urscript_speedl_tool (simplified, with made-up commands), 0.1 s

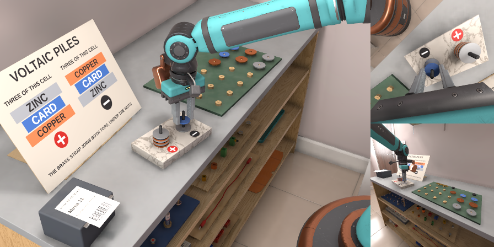R 1 710 1001, 1 100 0, -83 0 -55, 34. Camera 775, 0 59 81, 100 -1 0

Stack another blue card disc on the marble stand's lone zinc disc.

speedl(in_tool([-0.002, 0.000, 0.033, 0.00, 0.00, 0.00]), a=5)
rq_move(255)
